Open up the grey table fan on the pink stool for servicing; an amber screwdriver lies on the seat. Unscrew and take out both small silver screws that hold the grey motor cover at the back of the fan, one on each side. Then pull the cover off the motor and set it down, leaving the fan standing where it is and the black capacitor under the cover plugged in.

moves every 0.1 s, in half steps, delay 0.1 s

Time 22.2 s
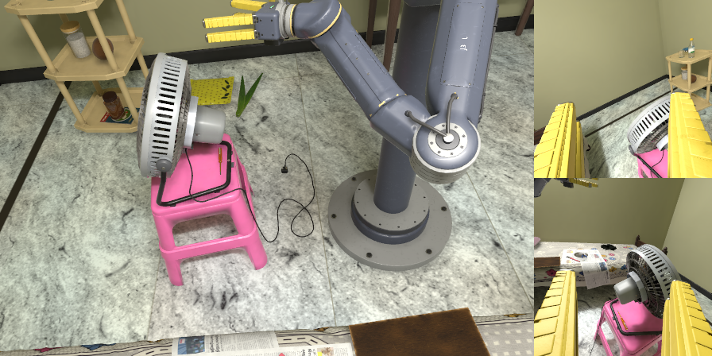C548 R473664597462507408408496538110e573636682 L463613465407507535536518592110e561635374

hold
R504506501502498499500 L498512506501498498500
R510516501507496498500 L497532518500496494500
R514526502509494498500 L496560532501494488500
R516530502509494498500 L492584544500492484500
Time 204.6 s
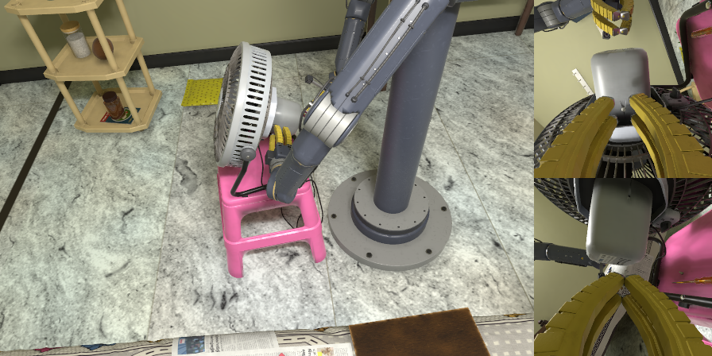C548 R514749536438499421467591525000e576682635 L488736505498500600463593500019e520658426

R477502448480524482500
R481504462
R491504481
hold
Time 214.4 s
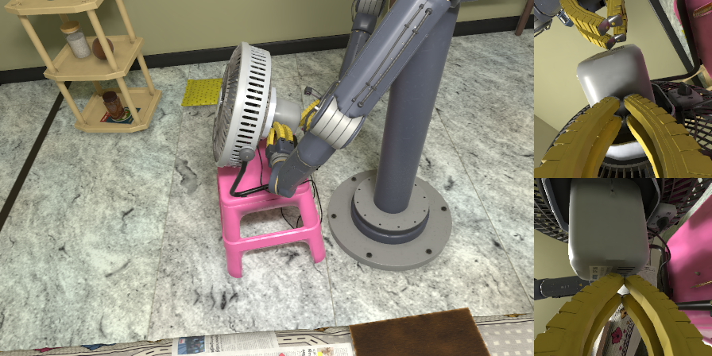C548 R507748526428498431480596518000e580689620 L487736512495497600446584500004e524662429

L501496502500500477500
L501496502501500473500
L501496502501500471500
L501496502500500469500
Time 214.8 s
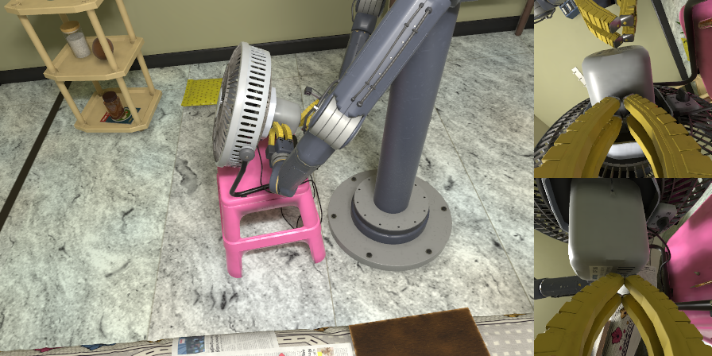C548 R507748526428498431480596518000e580689620 L487736511494498600459591500004e523661428

L501496502500500471500
L501496504500502475500
L501498504501502482500
L501498504501500490500
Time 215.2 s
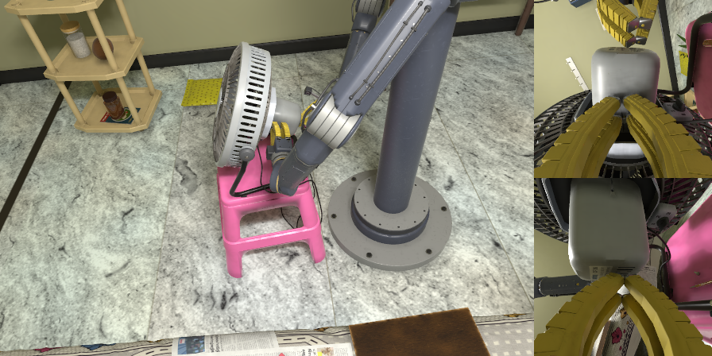C548 R507748526428498431480596518000e580689620 L487735511494499600478597500004e522660426

hold
hold
L499500502
L500500500
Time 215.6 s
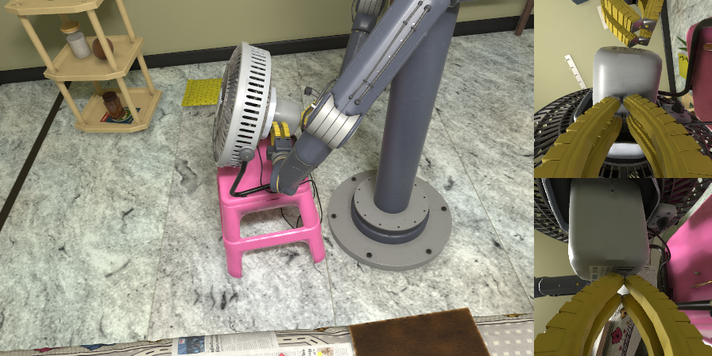C548 R507748526428498431480596518000e580689620 L487735511494499600480598500004e522659426

L501500498
L501500498
L501500498
hold
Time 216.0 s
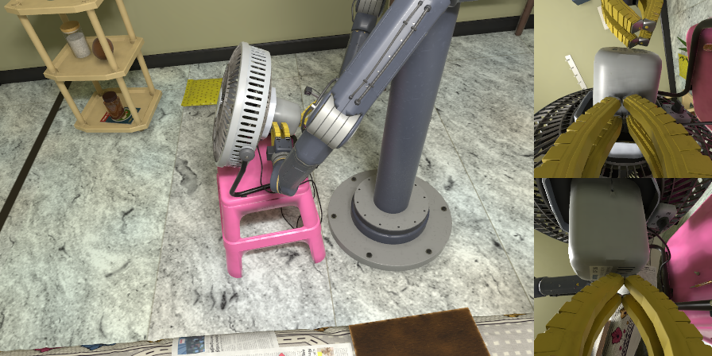C548 R507748526428498431480596518000e580689620 L488735511494499600480598500002e522659426

hold
L498500501
L499500504500500500510
hold
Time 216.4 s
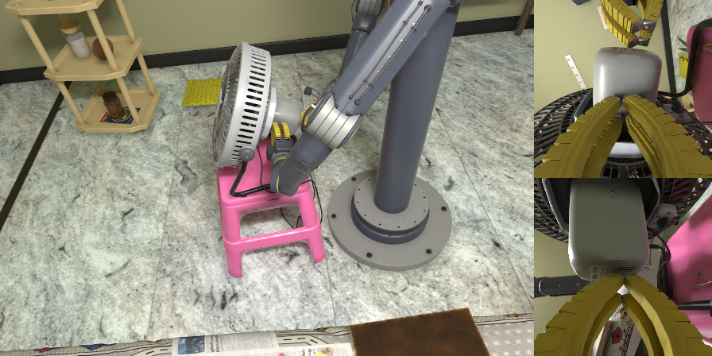C548 R507748526428498431480596518000e580689620 L488735511494499600480598500002e522659426

L499500504
hold
hold
L499500502
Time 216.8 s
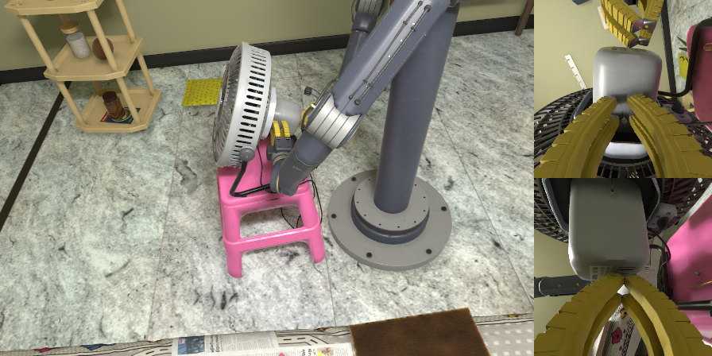C548 R507748526428498431480596518000e580689620 L487735511494499600480598500018e522659426

hold
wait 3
L500500500499500502500
L500502500501500513500
L500504500500500525500
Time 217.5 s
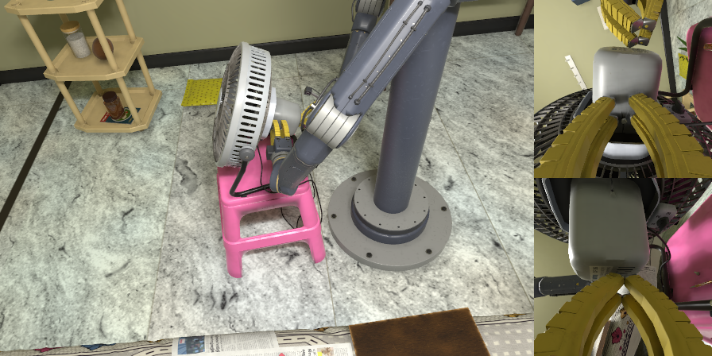C548 R507748526428498431480596518000e580689620 L487735512494499600479598500017e522659426

L499504502499500535500
L498504501500500537500
L498504501501500535500
L498506499500500531500
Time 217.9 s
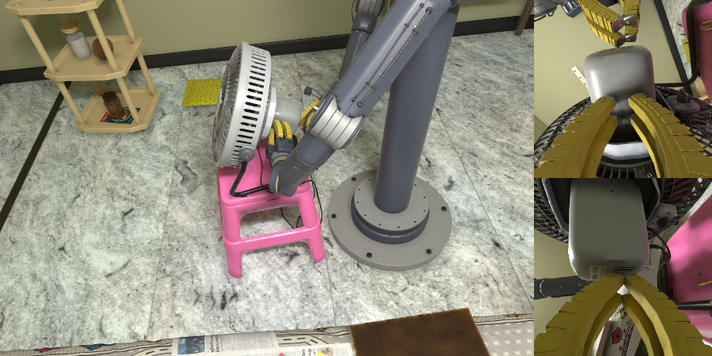C548 R507748526428498431480596518000e580689620 L487736512495497600457590500017e523661427

L500504500499500518500
L500502500
hold
hold
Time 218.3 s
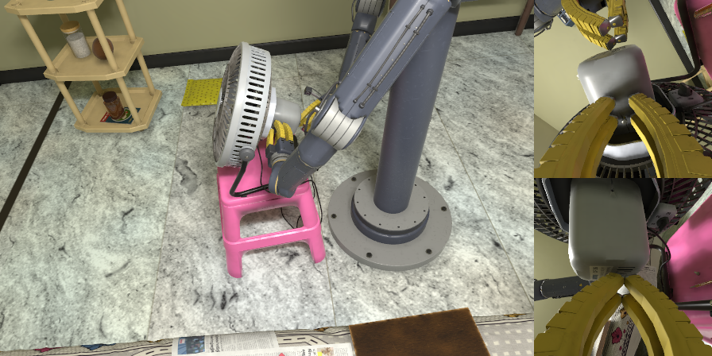C548 R507748526428498431480596518000e580689620 L487736512495497600447585500017e524663428

L498498501499500498500
L498498501499500496490
hold
L499500502501500498500
hold
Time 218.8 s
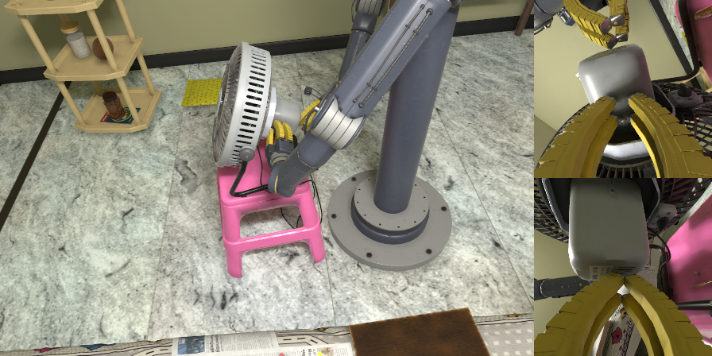C548 R507748526428498431480596518000e580689620 L487736512495497600448586500017e524662428

hold
L500500500
hold
hold
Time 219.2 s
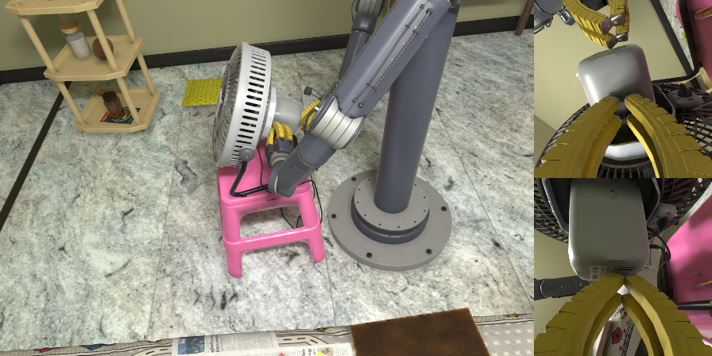C548 R507748526428498431480596518000e580689620 L487736512495497600449586500007e524663428

L502498501501500490497
L502496501500500477500
L502496501500500471500e489488495
L502496501500500471500e488488497
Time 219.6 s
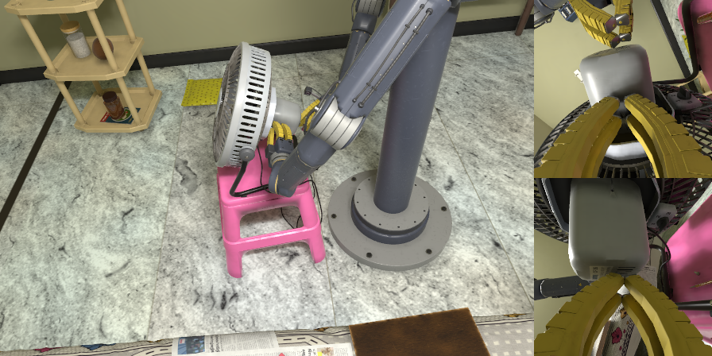C548 R507748526428498431480596518000e580689620 L487736512495498600455590500005e524662428

L501496502501500473500e490490499
L501496502500500475500
L501496502500500477500
L500498500500500484500
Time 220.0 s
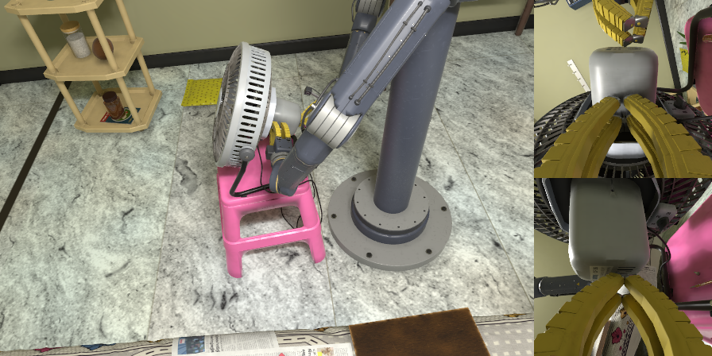C548 R507748526428498431480596518000e580689620 L487735511494499600474596500004e522660427

L500498500500500492500
L500500500
hold
hold
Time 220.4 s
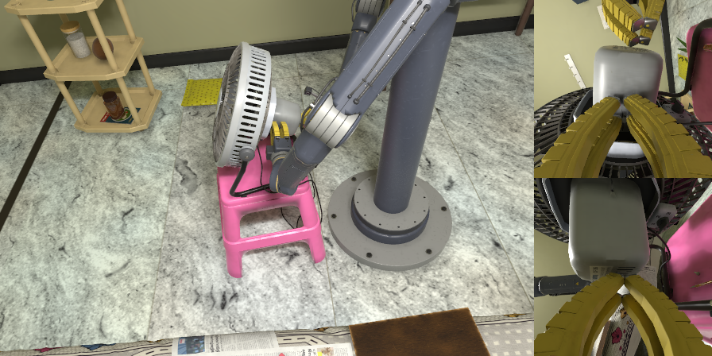C548 R507748526428498431480596518000e580689620 L487735511494499600481598499004e521659426

L501500498501500498500
L501500496
hold
L501500498
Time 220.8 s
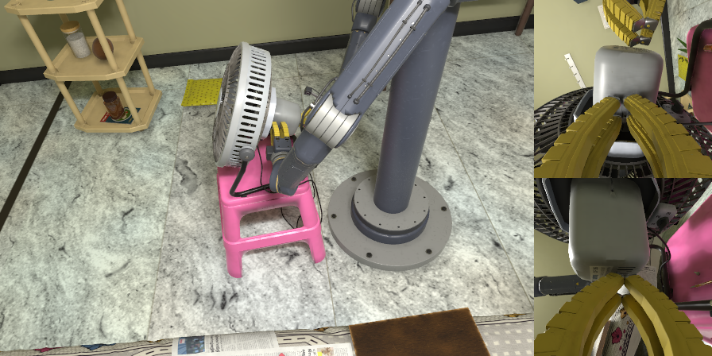C548 R507748526428498431480596518000e580689620 L487735511494499600482598500004e521659426

hold
hold
L499500498500502500500
R498500499 L500500494
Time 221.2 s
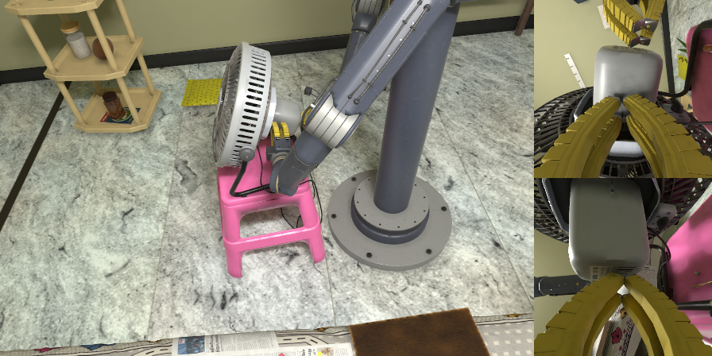C548 R507748526428498431480596518000e580689620 L487735511494499600482598500004e521659426

L501500488499502502500
R498498499 L500502484500500506500
R498498499 L499502479499500510500
L500502477501500511500
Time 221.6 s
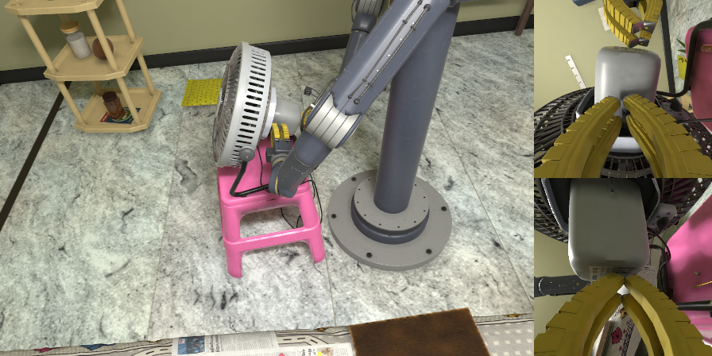C548 R507748526428498431480596518000e580689620 L487735509495499600480598500004e521659425

R496498501 L500500484500500508500
hold
hold
hold
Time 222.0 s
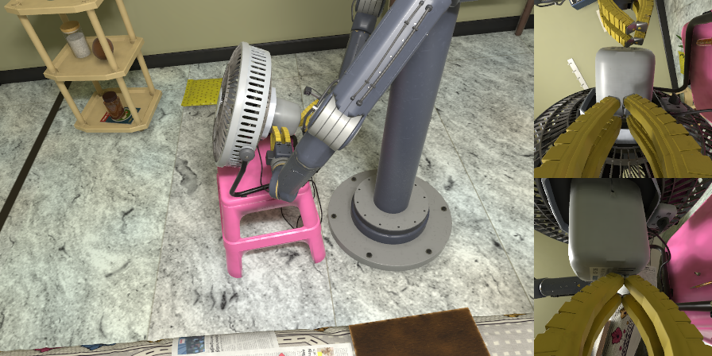C548 R507748526428498431480596518000e580689620 L487735506495499600475597500004e522659424

L502510494493496496500
L504522486484492491500
L510536478473486486500
L511544476465484482500
